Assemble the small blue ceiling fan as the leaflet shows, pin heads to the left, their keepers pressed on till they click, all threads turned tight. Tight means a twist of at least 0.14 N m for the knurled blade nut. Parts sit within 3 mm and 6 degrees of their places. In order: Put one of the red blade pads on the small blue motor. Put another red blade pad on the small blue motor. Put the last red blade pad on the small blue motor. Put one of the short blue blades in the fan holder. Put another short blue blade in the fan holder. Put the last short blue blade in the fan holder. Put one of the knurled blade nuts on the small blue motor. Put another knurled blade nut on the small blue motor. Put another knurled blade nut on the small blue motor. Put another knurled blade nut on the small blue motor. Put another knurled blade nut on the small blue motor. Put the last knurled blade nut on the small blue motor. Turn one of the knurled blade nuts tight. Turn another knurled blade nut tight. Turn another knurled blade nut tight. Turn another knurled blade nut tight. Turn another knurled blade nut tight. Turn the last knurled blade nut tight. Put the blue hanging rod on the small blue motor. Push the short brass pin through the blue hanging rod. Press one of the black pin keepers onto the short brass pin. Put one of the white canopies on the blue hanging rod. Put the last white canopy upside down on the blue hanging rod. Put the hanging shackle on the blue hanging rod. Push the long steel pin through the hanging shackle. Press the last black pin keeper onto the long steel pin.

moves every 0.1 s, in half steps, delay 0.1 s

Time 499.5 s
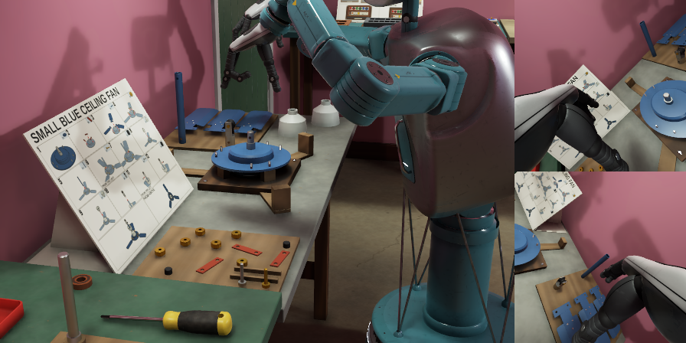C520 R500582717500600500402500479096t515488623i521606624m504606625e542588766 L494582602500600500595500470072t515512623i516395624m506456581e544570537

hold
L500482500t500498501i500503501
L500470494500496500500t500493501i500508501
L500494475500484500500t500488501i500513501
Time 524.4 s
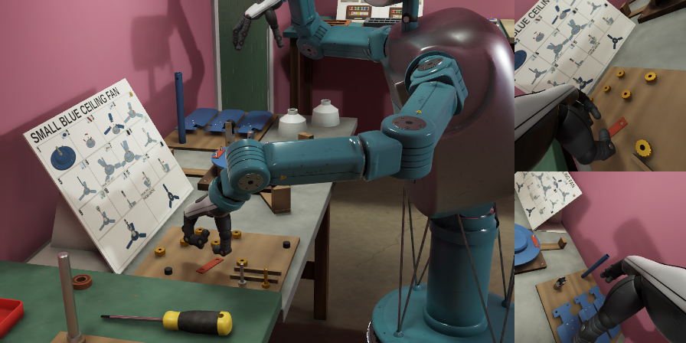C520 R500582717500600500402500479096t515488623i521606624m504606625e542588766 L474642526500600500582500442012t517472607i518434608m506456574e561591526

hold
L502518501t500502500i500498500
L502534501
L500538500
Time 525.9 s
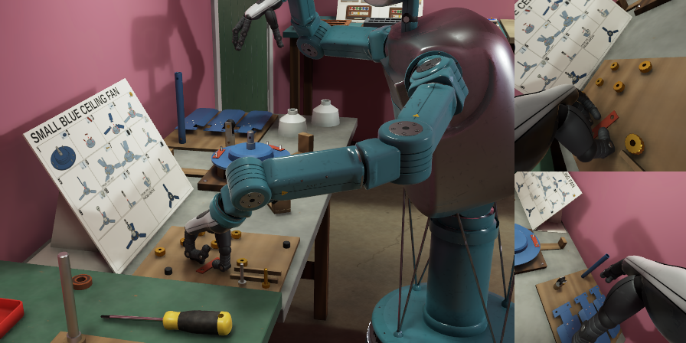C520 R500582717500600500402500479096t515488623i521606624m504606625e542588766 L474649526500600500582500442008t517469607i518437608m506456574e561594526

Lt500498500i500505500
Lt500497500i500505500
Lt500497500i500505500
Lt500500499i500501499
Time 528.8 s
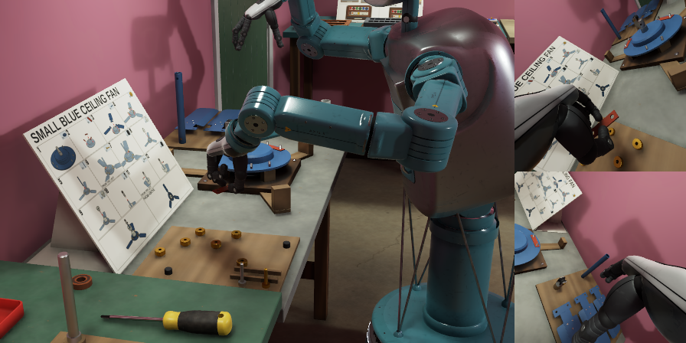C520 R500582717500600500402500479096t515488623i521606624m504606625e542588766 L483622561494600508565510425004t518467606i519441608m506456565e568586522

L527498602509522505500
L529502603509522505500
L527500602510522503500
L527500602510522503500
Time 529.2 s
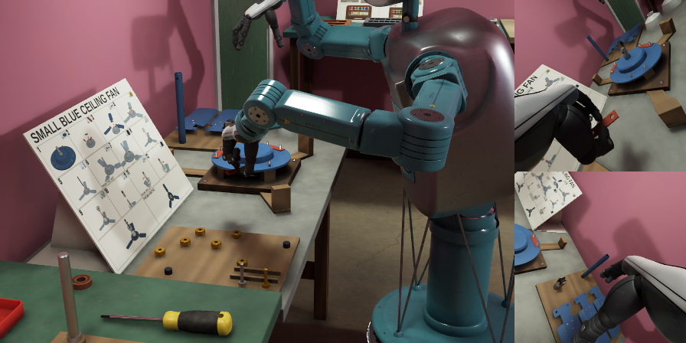C520 R500582717500600500402500479096t515488623i521606624m504606625e542588766 L489622583493599515552516416004t518467606i519441608m506456565e566588524

L527504602510522503500
L527510602510522503500
L525518600508522502500e461518521
L526522598508520502500e461520523
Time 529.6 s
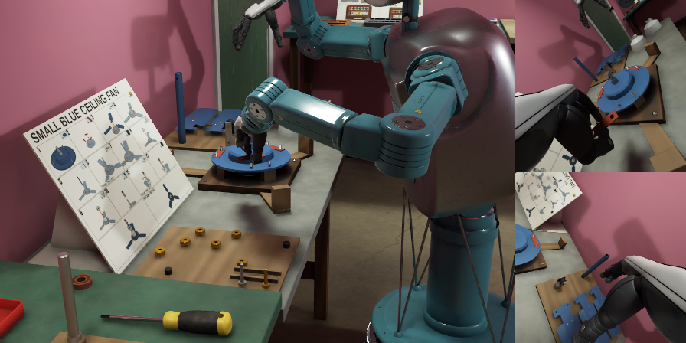C520 R500582717500600500402500479096t515488623i521606624m504606625e542588766 L494624605494597522537522410004t518467606i519441608m506456565e558592527

L523524591508518502500e462524525
L520528580508516502500e464526526
L513530551506512502500
L506528522
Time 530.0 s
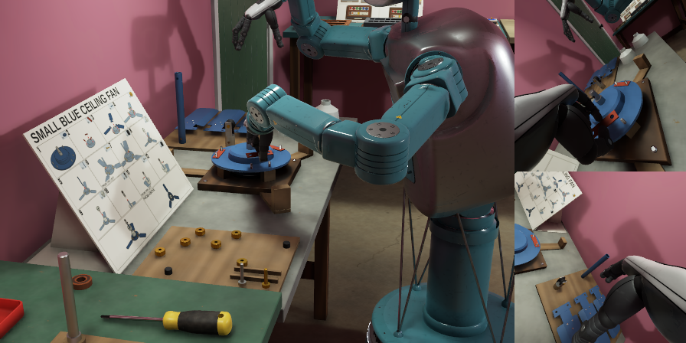C520 R500582717500600500402500479096t515488623i521606624m504606625e542588766 L498630622496596527526527407004t518467606i519441608m506456565e551597532

L501516504
L500506500
hold
hold
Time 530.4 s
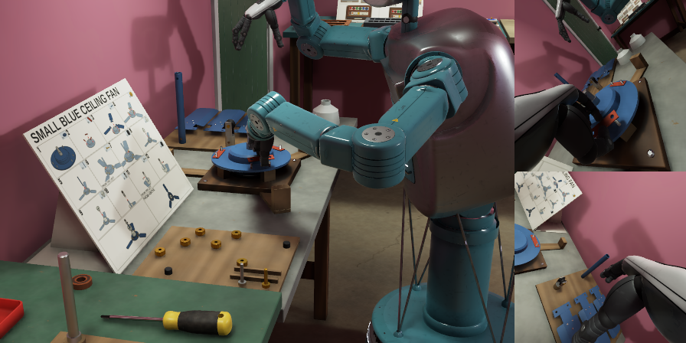C520 R500582717500600500402500479096t515488623i521606624m504606625e542588766 L499632622496596527526527407004t518467606i519441608m506456565e551598532

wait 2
L500508500500502500500
L501516498
L501520498
L501518498
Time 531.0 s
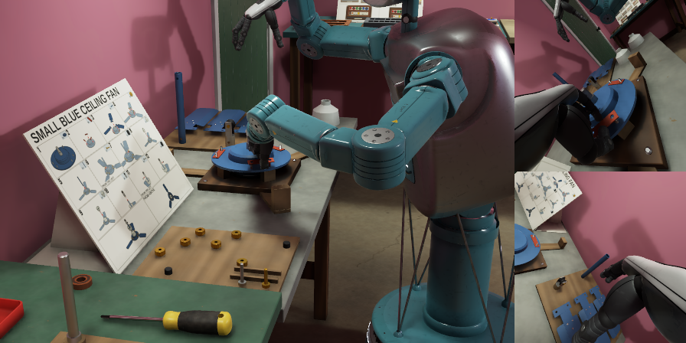C520 R500582717500600500402500479096t515488623i521606624m504606625e542588766 L499635622496596527525527407004t518467606i519441608m506456565e551599533

hold
L500504500
hold
hold
R500482500t500505501i500495501m500494500e500482500 Lt500499500i500503499
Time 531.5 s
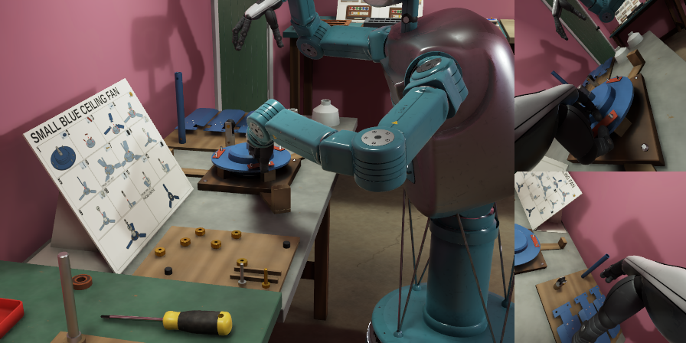C520 R500582717500600500402500479096t515488623i521606624m504606625e542588766 L499636622496596527525527407004t518467606i519440608m506456565e551599533

R499472504500502500500t500510501i500490501m500489500e503468505 L500496500t499500500i500501500
R500502516499508502500t500510503i500493502m500495500e528482528 L500478500t500501500i500499500
R496548530499516504500t500502500i500499500e555502550 L500456500t500502500i500498499
R496578538499520504500t500501500i500499500m500499500e575512561 L500430500t500504501i499495500m500500501
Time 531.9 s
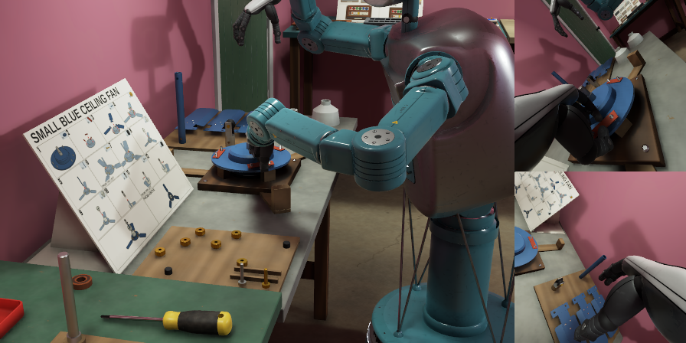C520 R499582719499600500402499483086t515497625i521598626m504598625e548585772 L498633622496596527525527407005t518468606i518440608m506456565e551598532

R497590543499522504500t500512501i500492501m500494500e578516556 L500412500t500504500i499495500m500501505
R495592550500526506500t500500499i500500499m500498500e575524545 L500398500m500500506
R493586556500530506500t500503500i500499500m500499500 L502394501m500500506
R493576556500530506500t500513500i500492500m500495500 L503396497499496498500m500500504
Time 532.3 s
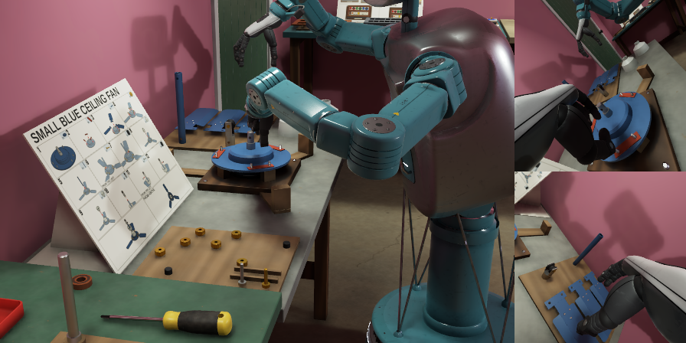C520 R498600729495600501400495501078t515502625i521594626m504596625e563589782 L498613622496596527525527407011t518472606i517435608m506457571e548591533

R494572552500528506500t500497500i500500499m500499500 L506406491497486497500
R496582540500522506500i500503499m500501500 L514428479492468498500
R497596528501514504500 L524450465486450496500m500500501
R499596520501510502500 L527462460485442494500
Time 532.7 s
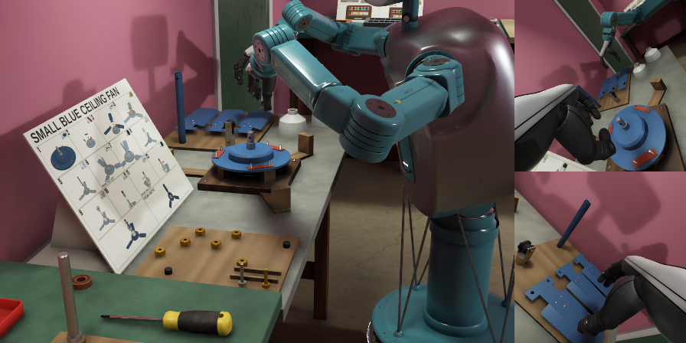C520 R496618739492600502402491519079t515500625i521594625m504595625e573593785 L501596618493597522541523411011t518472606i517434608m506457573e550582531

R500588516499508502500t500499499 L527466460486440492500
R499566510499506502500 L527468460488440491500
R499546504 L525468459489440489500e509460498
R500522500 L523468461489442487500
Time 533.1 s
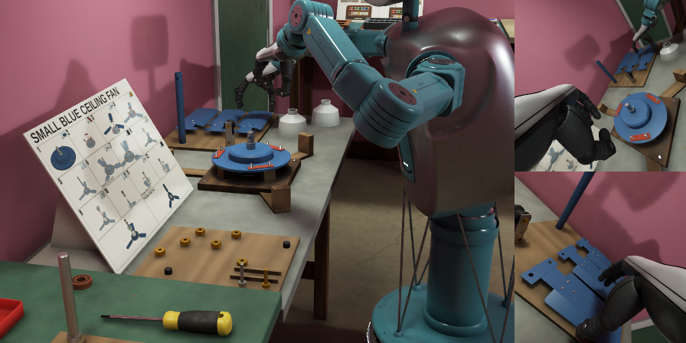C520 R496634742490600502403490524082t515498624i521595625m504595625e577597786 L507588609492599509576512436011t518472606i517434608m506457574e554575529

R500508500 L522470464491448487500
L518476472492458490500
L514484479494470492500
L506492491
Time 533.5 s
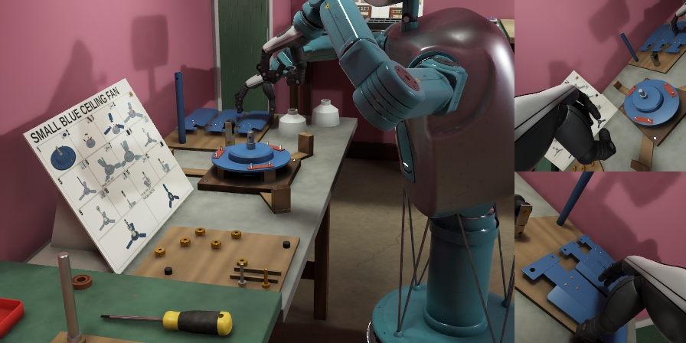C520 R496636742490600502403490524082t515498624i521595625m504595625e577597786 L511583602498600501594502466011t518472606i517434608m506457574e553569531

L501498498499496498500
L500500500
L500500500
R500502500
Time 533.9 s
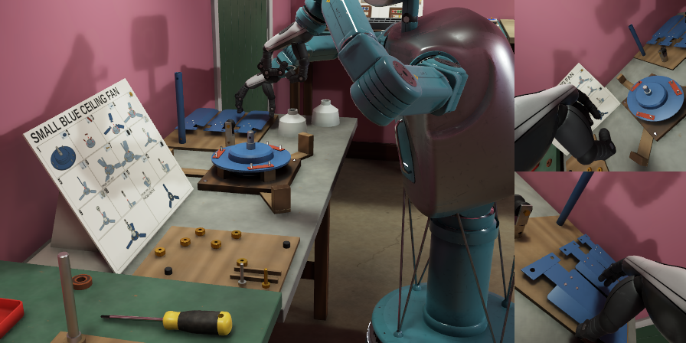C520 R496636742490600502403490524082t515498624i521595625m504595625e577597786 L512582601500600500595500470011t518472606i517434608m506457574e552568531

R498514501
R496530501
R496534501
R496528501
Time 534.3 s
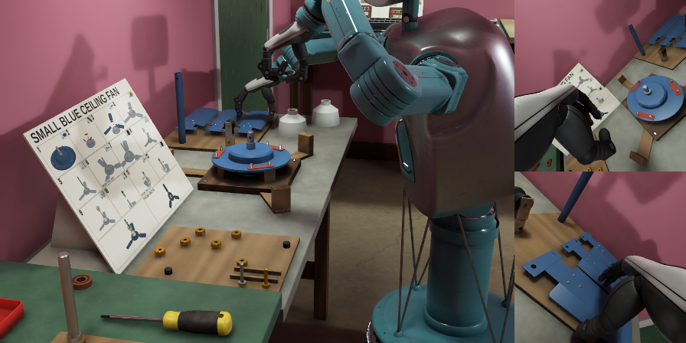C520 R495641742490600502403490524082t515498624i521595625m504595625e577599786 L512582601500600500595500470011t518472606i517434608m506457574e552568531

R498518499
R500510500
hold
hold
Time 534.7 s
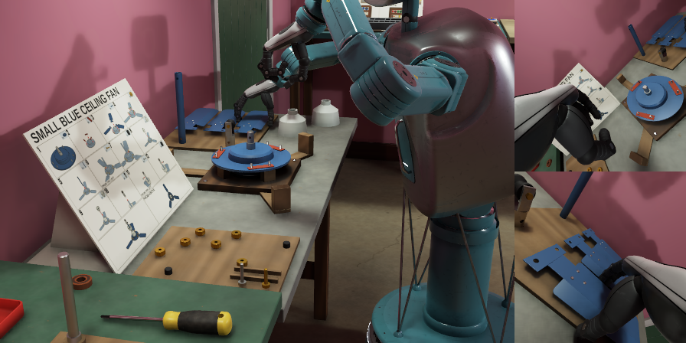C520 R495644742490600502403490524082t515498624i521595625m504595625e577599786 L512582601500600500595500470011t518472606i517434608m506457574e552568531

hold
Rt500506500i500494500m500495500
hold
Rt500506500i500494500m500495500
Rt500501500i500499500m500495500
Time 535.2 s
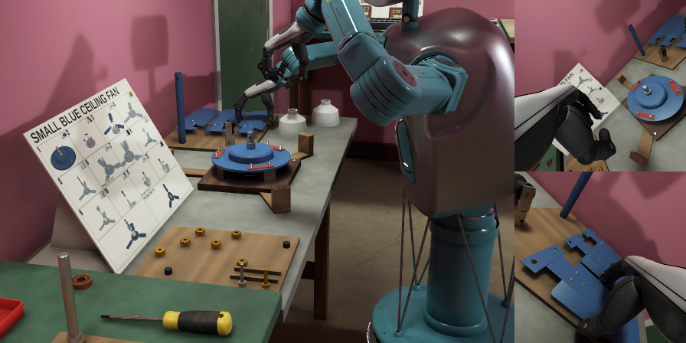C520 R495644742491600502403490524073t515502624i521590625m504590625e577599786 L512582601500600500595500470011t518472606i517434608m506457574e552568531

Rm500495500
Rt500505501i500497501m500500499
Rt500510501i500494501m500500499
Ri500495500
Rm500498500
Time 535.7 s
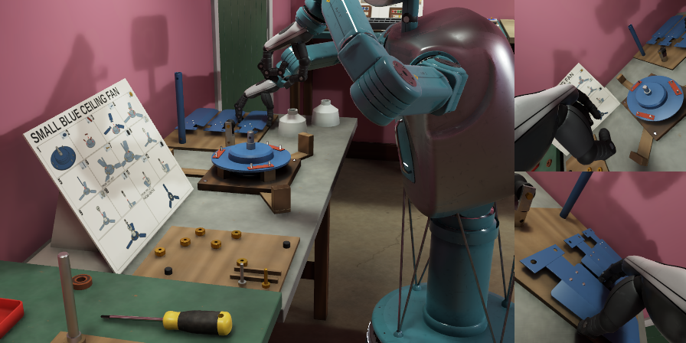C520 R495644742491600502403490524072t515503625i521590626m504590625e577599786 L512582601500600500595500470011t518472606i517434608m506457574e552568531

R500496500
R500492500
R500486500
R500480500
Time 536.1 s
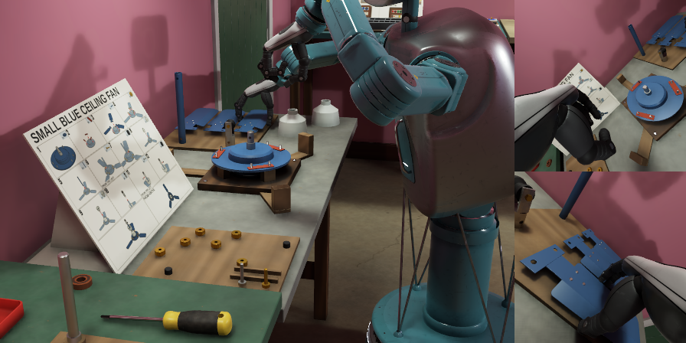C520 R495642742490600502403490524072t515504625i521590625m504590625e577599786 L512582601500600500595500470011t518472606i517434608m506457574e552568531

R500476500
R500476500
R500476500
R500482500
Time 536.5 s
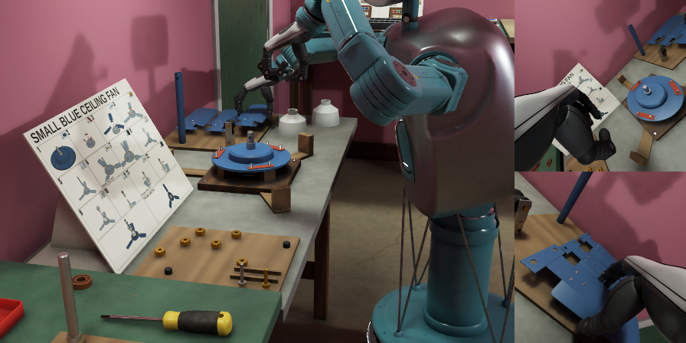C520 R495637742490600502403490524072t515504625i521590625m504590625e577598786 L512582601500600500595500470011t518472606i517434608m506457574e552568531

hold
hold
hold
R504482493500502500500
R508460484500506500500
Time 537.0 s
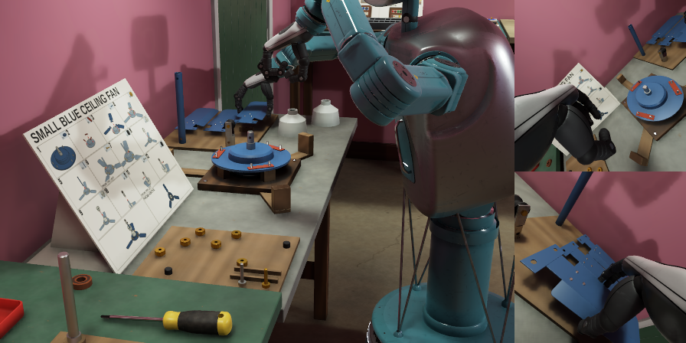C520 R495636742491600502403490524072t515504625i521590625m504590625e576597786 L512582601500600500595500470011t518472606i517434608m506457574e552568531

R513440468500510500500
R518426457500514500500
R524418450501516498500
R525420447501516498500e420480466
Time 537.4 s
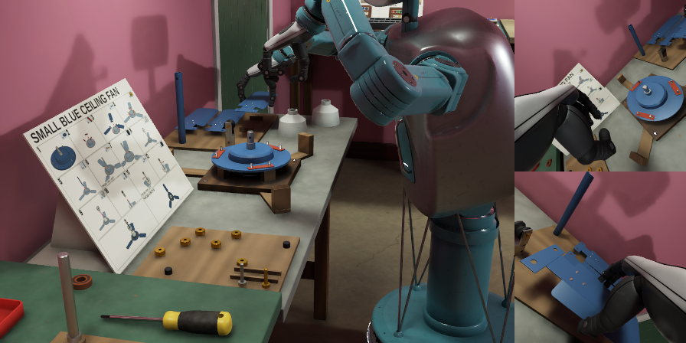C520 R498622735490599503406490532072t515504625i521590625m504590625e566598782 L512582601500600500595500470011t518472606i517434608m506457574e552568531

R526438443501518498500e422468465
R526460441500518500500e431452465
R527472437500518500500e440418468
R531484430501520498500e442386460
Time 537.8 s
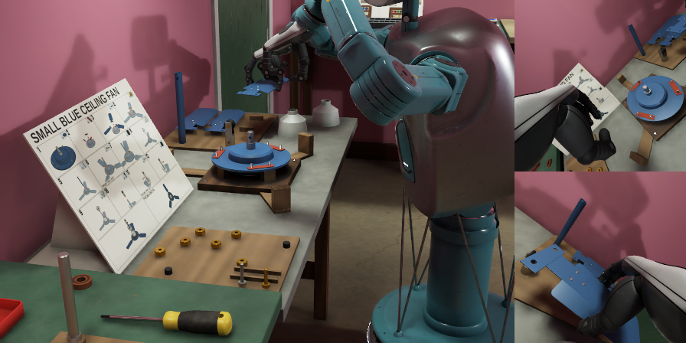C520 R504611723491600504411490544072t515504625i521590625m504590625e551587774 L512582601500600500595500470011t518472606i517434608m506457574e552568531

R535492422501524498500e441374441
R539498415499526498500e440382416
R541498409498526499500e442394398
R542506406498522499500e448412385
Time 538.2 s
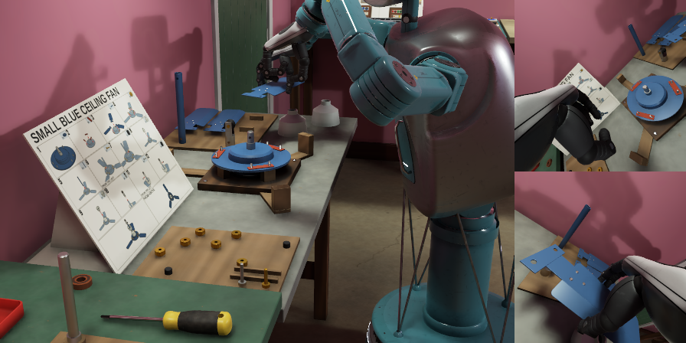C520 R512610706493600506420491559071t515504625i521590625m504590625e539562757 L512582601500600500595500470011t518472606i517434608m506457574e552568531

R544516406500518500500e460422378 Le501502498
R540536413500512500500e471438376
R535554422498506499500e484450382
R530562434498504499500e489466394
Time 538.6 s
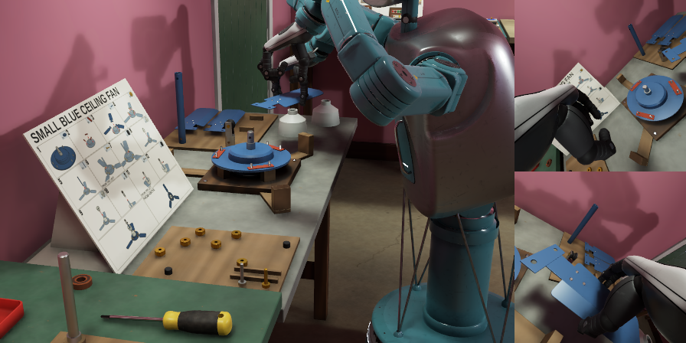C520 R521615687493599507427490568071t515504625i521590625m504590625e532548731 L512582601500600500595500470011t518472606i517434608m506457574e552568531

R525562445e485498407
R516554463e483520438
R509542482
R503524495t501507500m500498501
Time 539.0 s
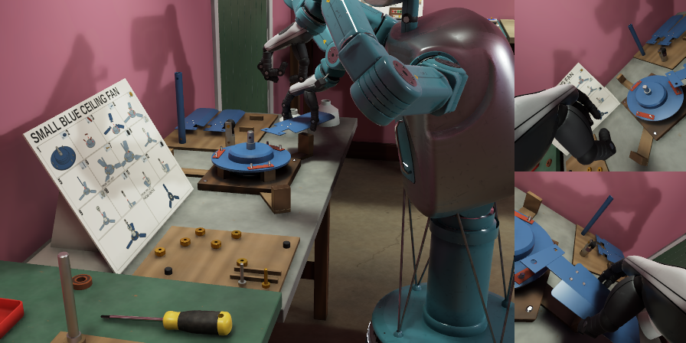C520 R526629676493600507428490569071t515504625i521590625m504590625e529550716 L512582601500600500595500470011t518472606i517434608m506457574e552568531

hold
hold
R500500500
hold
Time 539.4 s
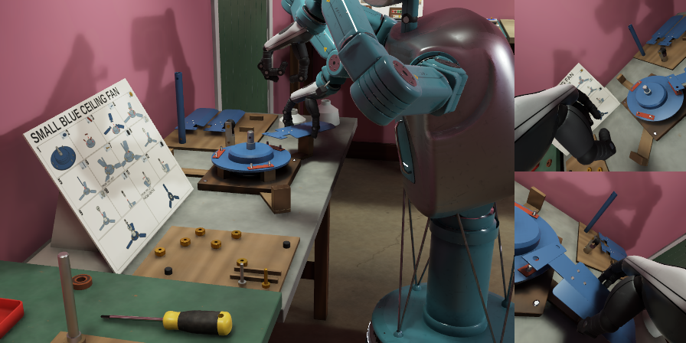C520 R526630676493600506428491569072t515504624i521590625m504590626e529551716 L512582601500600500595500470011t518472606i517434608m506457574e552568531

R500504500
R501508498502500501500
R501512498
R499512498
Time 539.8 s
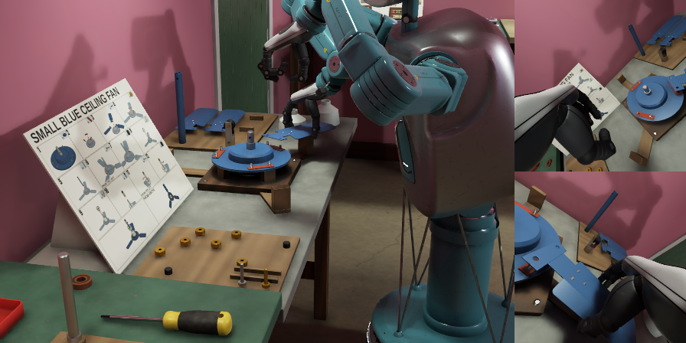C520 R526631676493599507428490568072t515504624i521590625m504590626e528552714 L512582601500600500595500470011t518472606i517434608m506457574e552568531

R498508499
R498504501
R498502501
R500504500
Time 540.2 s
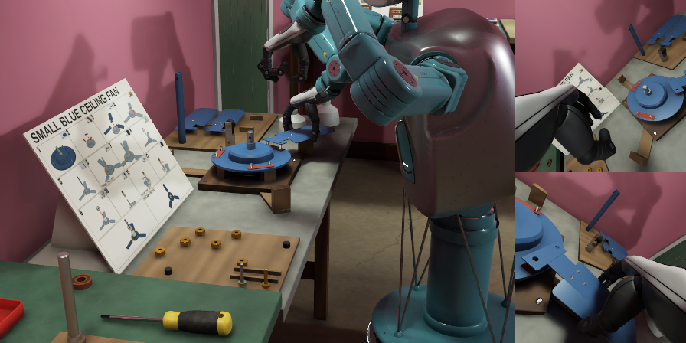C520 R526633676493599507428490568072t515504624i521590625m504590626e528553714 L512582601500600500595500470011t518472606i517434608m506457574e552568531

R502506501
R500508500
R500508500
hold
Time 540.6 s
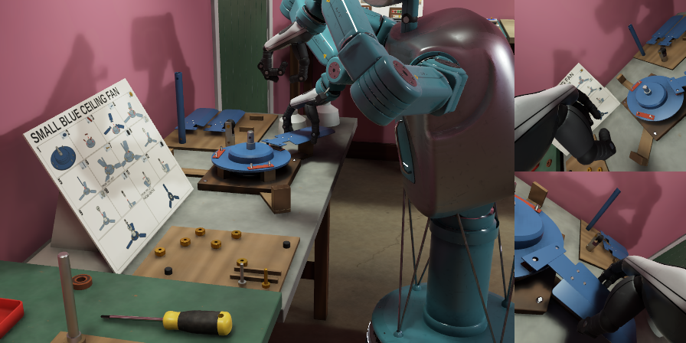C520 R526634676493599507428490568071t515504624i521590625m504590626e527554714 L512582601500600500595500470011t518472606i517434608m506457574e552568531

hold
hold
Rt500504500i500496500
Rt500501500i500499500m500499500
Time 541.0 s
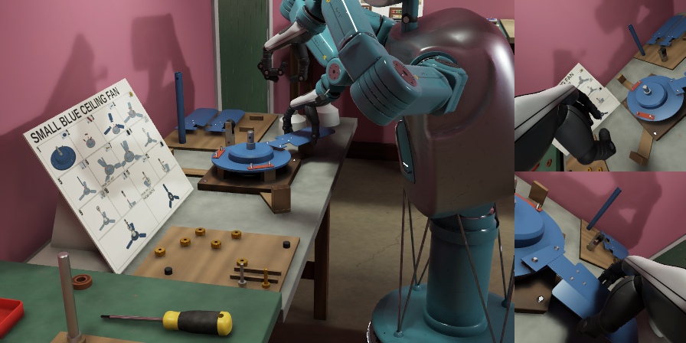C520 R526635676493599507428490568071t515504624i521590625m504590626e527554713 L512582601500600500595500470011t518472606i517434608m506457574e552568531

Rt500499500i500501500m500501500
Rt500499500i500502500m500502500
Rt500498500i500502500m500503500
Rt500498500i500503500m500503500
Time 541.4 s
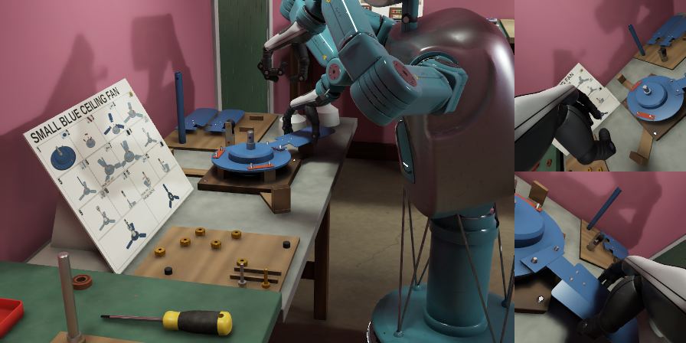C520 R526635676493599507428490568075t515502624i521592625m504592626e527554713 L512582601500600500595500470011t518472606i517434608m506457574e552568531

Rt500495500i500506500m500506500
Rm500504500
hold
hold
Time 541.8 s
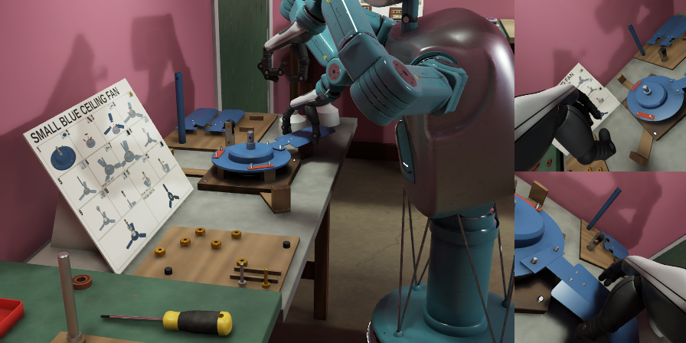C520 R526635676493599507428490568086t515496624i521597625m504597626e527554713 L512582601500600500595500470011t518472606i517434608m506457574e552568531

R500494500
R499474502
R493454511500498500500
R474446535500492500500
R457446559500488500500
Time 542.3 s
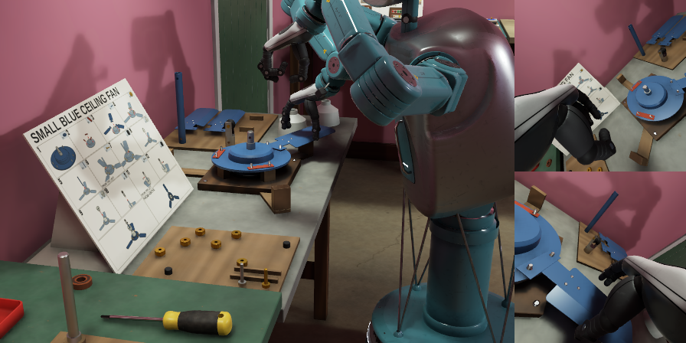C520 R524628678493599507427490567086t515496624i521598625m504597626e530549721 L512582601500600500595500470011t518472606i517434608m506457574e552568531

R446450577500486500500
R442458586500484500500e550486623
R439472589500482500500e556498623
R438486591502480501500e558512615
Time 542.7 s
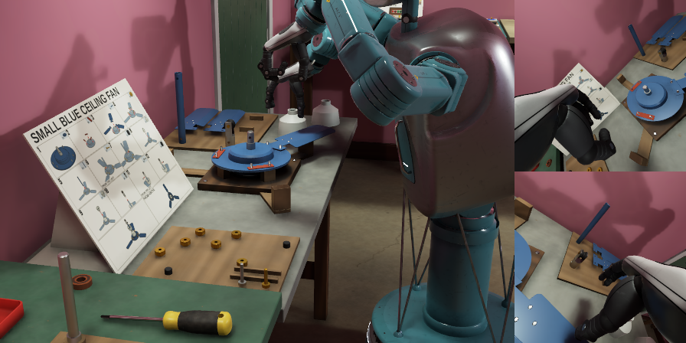C520 R513618694492600506420490559086t515496624i521598625m504597626e540546747 L512582601500600500595500470011t518472606i517434608m506457574e553568531

R436494593502480501500
R434498592499482502500
R434500592499482502500
R436504593502480501500
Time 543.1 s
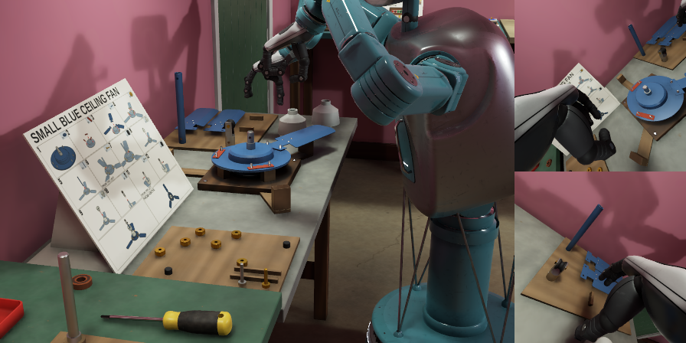C520 R499617714492600504412491547086t515496624i521598625m504597626e552553768 L512582601500600500595500470011t518472606i517434608m506457574e553568531

R437512591502480501500
R437524589499482502500
R442542584499484502500
R446556577500484500500
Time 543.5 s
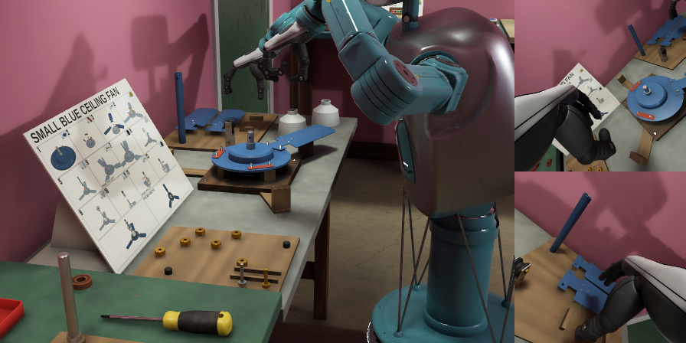C520 R485620733491600503407490534086t515496624i521598625m504597626e561563778 L512582601500600500595500470011t518472606i517434608m506457574e553568531

R453562568500486500500
R460560556499488502500
R475550533499492502500
R488536515
